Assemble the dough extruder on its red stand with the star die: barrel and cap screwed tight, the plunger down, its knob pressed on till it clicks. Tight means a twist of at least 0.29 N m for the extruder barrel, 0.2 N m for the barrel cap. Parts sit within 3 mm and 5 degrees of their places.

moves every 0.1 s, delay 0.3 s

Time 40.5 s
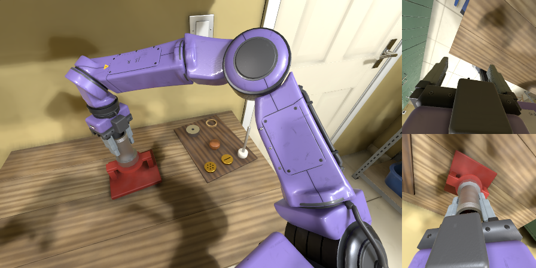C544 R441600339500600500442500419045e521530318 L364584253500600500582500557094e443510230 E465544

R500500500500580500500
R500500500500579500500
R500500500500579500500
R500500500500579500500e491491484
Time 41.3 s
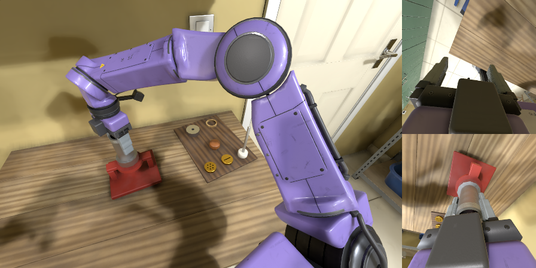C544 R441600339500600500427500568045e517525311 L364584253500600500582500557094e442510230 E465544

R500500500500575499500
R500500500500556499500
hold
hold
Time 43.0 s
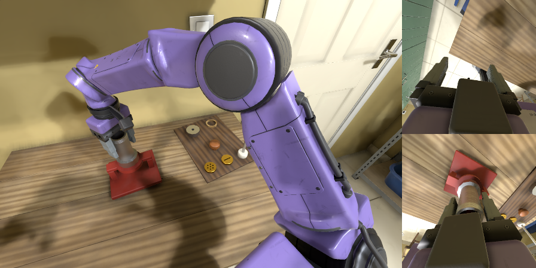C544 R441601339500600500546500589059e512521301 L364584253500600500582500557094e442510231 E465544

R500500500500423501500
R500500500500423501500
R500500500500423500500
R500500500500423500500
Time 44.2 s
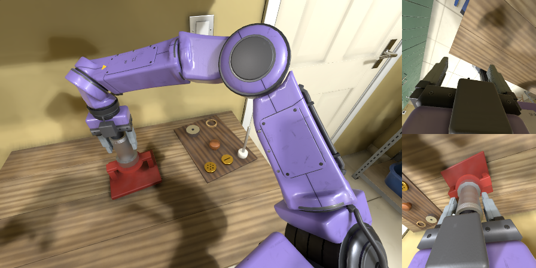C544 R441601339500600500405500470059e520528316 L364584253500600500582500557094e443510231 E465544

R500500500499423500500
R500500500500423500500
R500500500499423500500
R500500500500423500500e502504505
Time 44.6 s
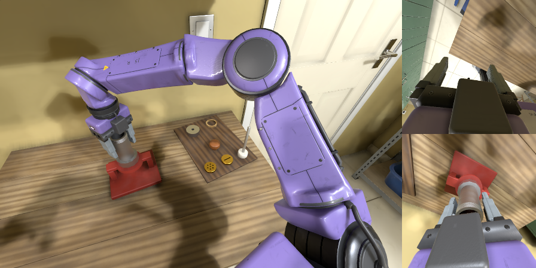C544 R441600339500600500457500409059e521530319 L364584253500600500582500557094e443510230 E465544

R500499500500423500500
R500500500500424500500
R500500500499423500500
R500500500499423500500
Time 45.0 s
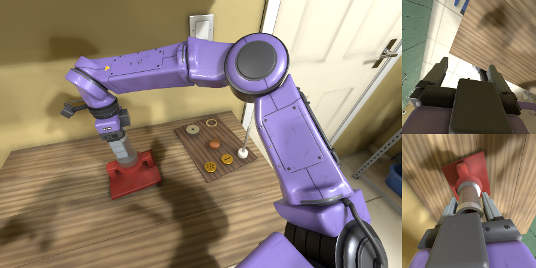C544 R441600339500600500538500407059e522533321 L364584253500600500582500557094e443510230 E465544

R500500500499427500500
R500500500500446500500
R501500500500468500500
hold
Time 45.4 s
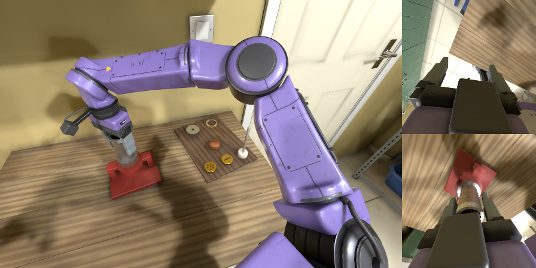C544 R441600339500600500593500464059e522534323 L364584253500600500582500557094e443510231 E465544

hold
R500500500
hold
R500500500500500500460
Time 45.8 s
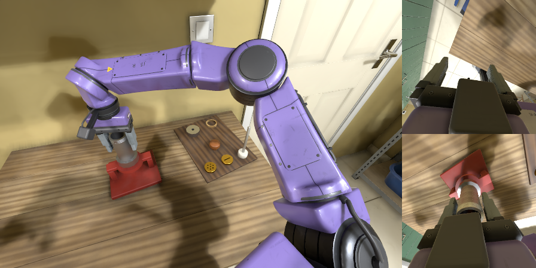C544 R441600339500600500599500511059e523535324 L364584253500600500582500557094e443510231 E465544

R500500500500500500460
R500500500500500500460
R500500500500500500490
R500500500500504500490
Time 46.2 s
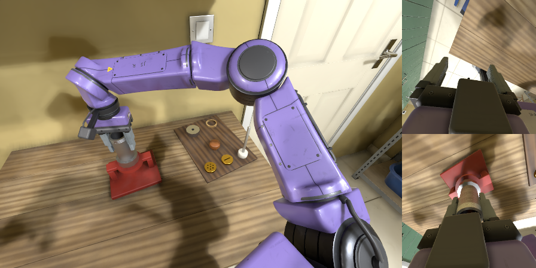C544 R441601339500600500599500512047e523535324 L364584253500600500582500557094e443510231 E465544

R500500500500525500490e499496496
R500500500500549500500
R500500500500568500500
R500500500500577500500
R500500500500580500500
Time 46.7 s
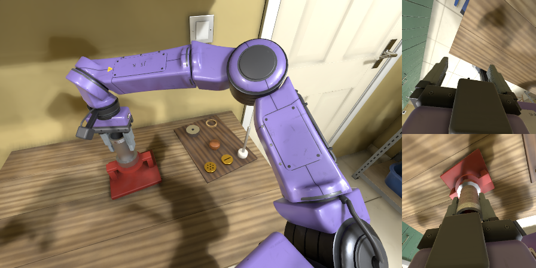C544 R441600339500600500600500500046e523535324 L364584253500600500582500557094e442510231 E465544

R500500500500582500500e497493493
R500500500500582500500
R500500500500583499500
R500500500500582499500
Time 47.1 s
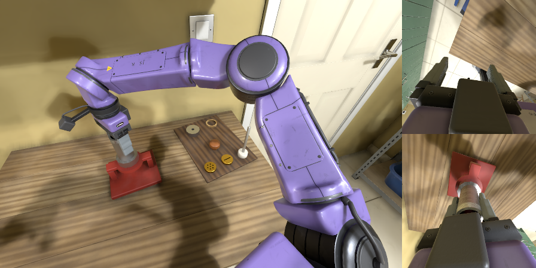C544 R441600339500600500570500428046e522534322 L364584253500600500582500557094e442510231 E465544

R500500500500582499500
R500500500500582499500e495492491
R500500500500583499500
R500500500499583499500
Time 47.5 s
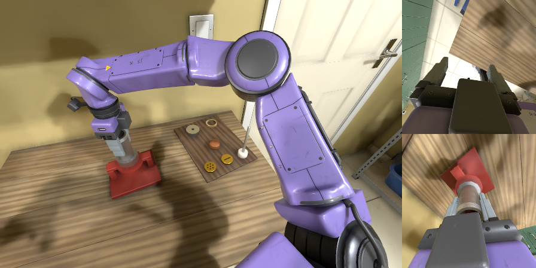C544 R441600339499600500500500400046e522531320 L364584253500600500582500557094e442510231 E465544

R500500500499583500500e494491488
R500500500499582500500
R500500500499582500500
R500500500499582500500
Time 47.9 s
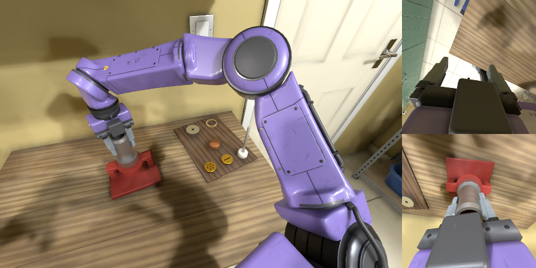C544 R441601339500600500416500446046e521529318 L364584253500600500582500557094e442510231 E465544

R500500500499582500500
R500500500500583500500e492491485
R500500500500579500500
R500500500500564500500
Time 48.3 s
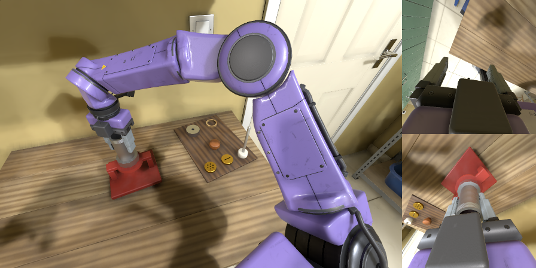C544 R441601339500600500405500530046e519526314 L364584253500600500582500557094e443510231 E465544

R500500500500545500500
R500500500500530500500
R500500500500523499500
R500500500500520499500
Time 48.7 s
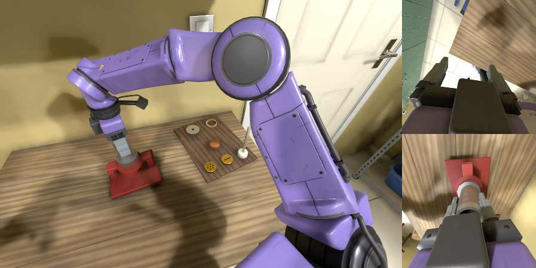C544 R441601339500600500449500586046e517524310 L364584253500600500582500557094e442510231 E465544

R500500500500519499500
R500500500500518499500
R500500500500518499500
R500500500500518499500
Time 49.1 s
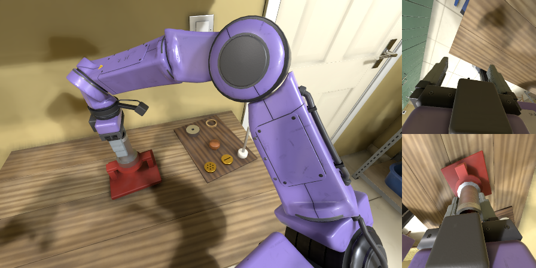C544 R441601339500600500476500597046e516523308 L364584253500600500582500557094e442510231 E465544

R500500500500519499500
R500500500500519500500e495498492
R500500500500519500500
R500499500500519500500
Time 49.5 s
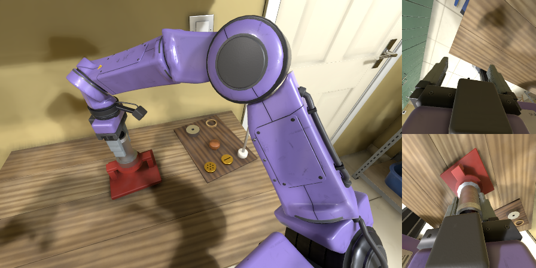C544 R441601339500600500498500600046e515523307 L364584253500600500582500557094e442510231 E465544

R500499500500519500500
R500499500500520500500
R500499500500520500500
R500500500500498500500
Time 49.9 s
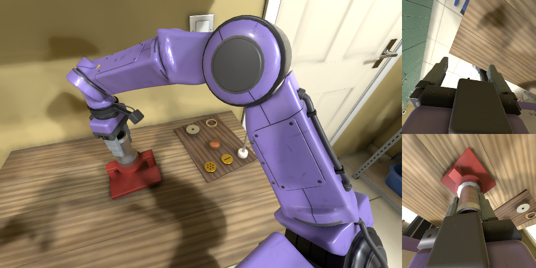C544 R441601339500600500517500599045e514522305 L364584253500600500582500557094e443510231 E465544

hold
hold
hold
hold
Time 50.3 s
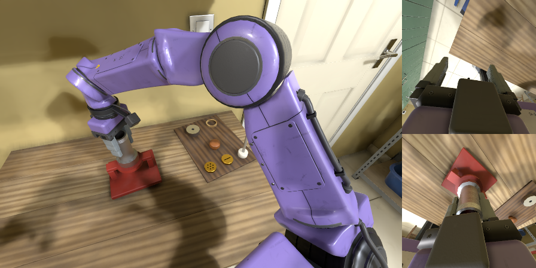C544 R441601339500600500528500596045e513522304 L364584253500600500582500557094e443510231 E465544

R500500500500498500518
hold
hold
hold
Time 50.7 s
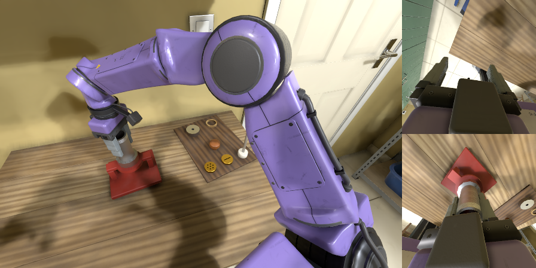C544 R441601339500600500523500597045e514522304 L364584253500600500582500557094e443510230 E465544

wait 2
R500485500
R500469500
R500448500
R502436500
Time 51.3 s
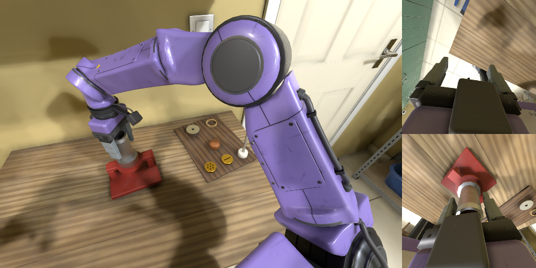C544 R441601339500600500521500598063e514522304 L364584253500600500582500557094e443510230 E465544

R510439501500496500500
R522451503500492500500
R542473508500484500500
R561491512500477500500e552481501
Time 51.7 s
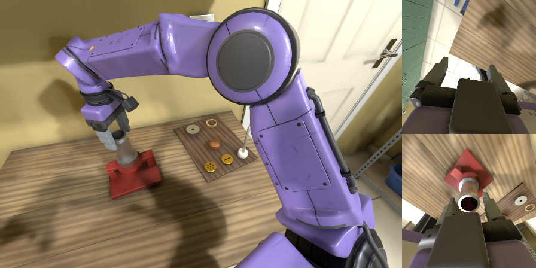C544 R441588339500600500521500598063e515520302 L364584253500600500582500557094e443510230 E465544

R575504515500472499500
R583511516500469499500
R586514516500467499500
R587515516500467499500
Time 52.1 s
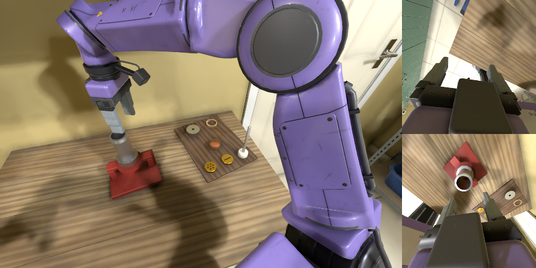C544 R451577341499600500508500600063e525515301 L364584253500600500582500557094e443510231 E465544

R587515516499466499500
R587515516499467499500e580518508
R585515515499467499500e590542523
R582515515500468499500e597569534
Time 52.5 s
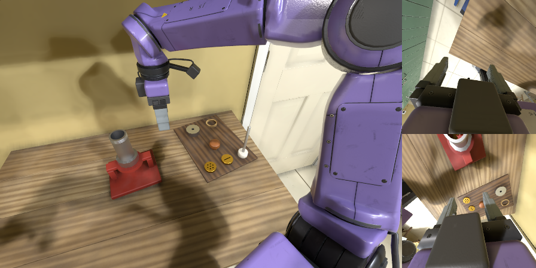C544 R473579346499600501480499598063e548511303 L364583253500600500582500557094e442510230 E465544

R582515516500468499500e595595537
R583515518501468499500e583611530
R580515517501470499500e564612519
R572514514500474499500e546602508
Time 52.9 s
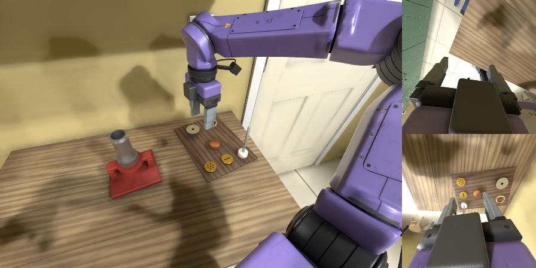C544 R503584351499600500443500582063e575521308 L364584253500600500582500557094e443510231 E465544

R558511510500479499500e528578501
R542508507500485499500e516555498
R526505505500491499500
hold
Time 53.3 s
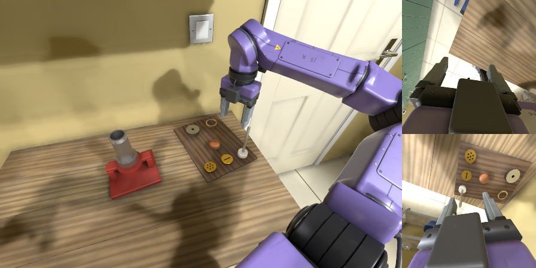C544 R527588356499600500419499559063e598555315 L364583253500600500582500557094e442510230 E465544

hold
hold
hold
hold
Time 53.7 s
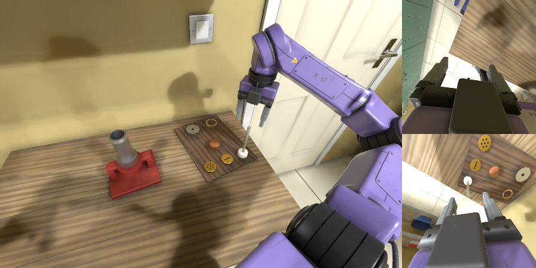C544 R538590358498600500412499548063e602569315 L364583253500600500582500557094e442510230 E465544

hold
R500509500500499499500
R501518500
R501527500
R501532501
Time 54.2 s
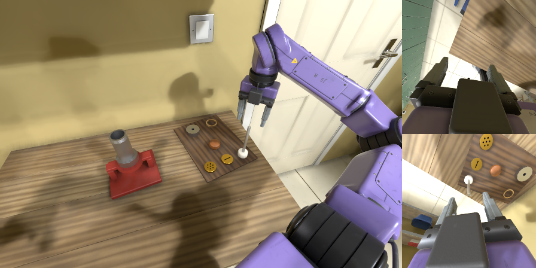C544 R539590359499600500412499547063e602569315 L364583253500600500582500557094e443510230 E465544

R500532501e504518496 Le500500501
R500530500e504514496
R500525500e504509496
R500519499
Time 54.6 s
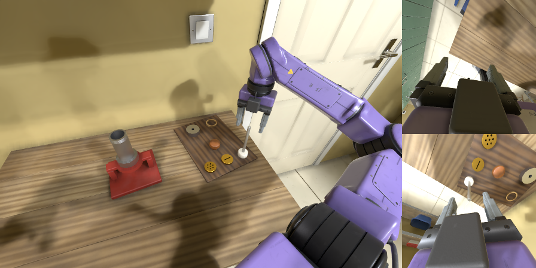C544 R539598359500600500412500547063e603574315 L364583253500600500582500557094e443510230 E465544

R500512500
hold
hold
hold
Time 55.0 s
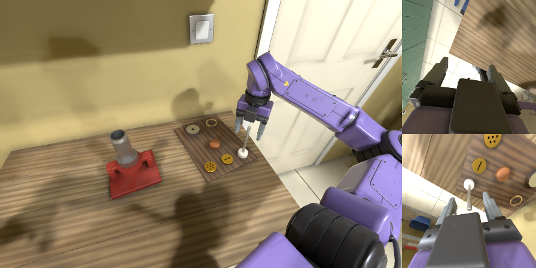C544 R539606359500600500412500547063e604577313 L364584253500600500582500557094e443510231 E465544

hold
R500500500500501500460
R500500500500501500460
R500500500500500500460
R500500499500500500475
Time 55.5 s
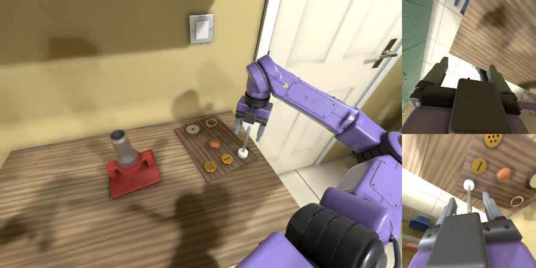C544 R539607359500600500412500547063e604578313 L364583253500600500582500557094e443510231 E465544

hold
hold
hold
hold
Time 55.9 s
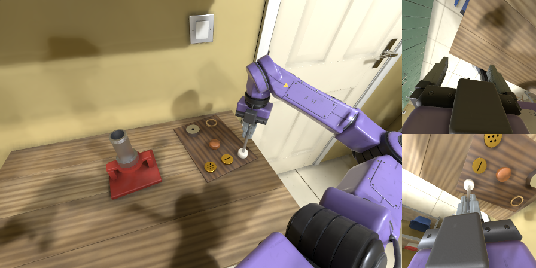C544 R539607359500600500412500547009e604578313 L364583253500600500582500557094e443510231 E465544

R496486499500498500500
R489471498500495500500
R473455495500489500500
R457447492500483500500e475443520
R442446489500477500500e465437523
R431449486500472501500
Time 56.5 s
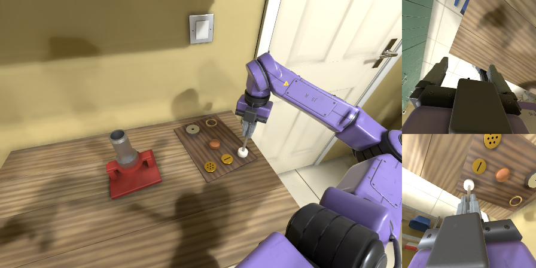C544 R538604358500600500411500546009e603576314 L364583253500600500582500557094e442510230 E465544

R425453484500469501500
R422456483500468501500
R421458483500468501500
R421459483500468501500
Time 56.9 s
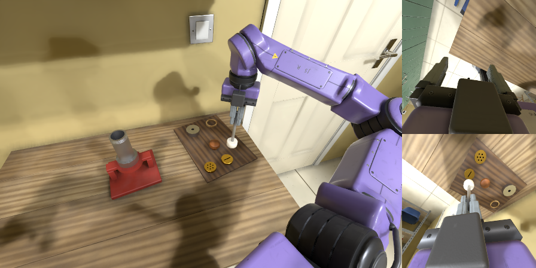C544 R526590356501600500405501530009e595558320 L364584253500600500582500557094e443510231 E465544

R421460483500468501500
R421460483500468501500
R420461483500467501500
R419464483500467501500
